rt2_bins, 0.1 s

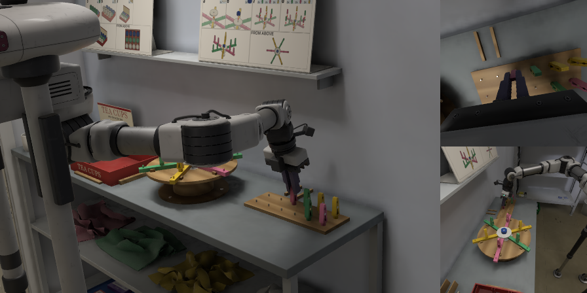R 737 -226 58, 25 -1 -97, -2 -100 1, 11. Base. Camera -351 -1126 642, 65 70 -31, 71 -70 -7

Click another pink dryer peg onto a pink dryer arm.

0 128 129 135 128 128 128 255 128 128 128
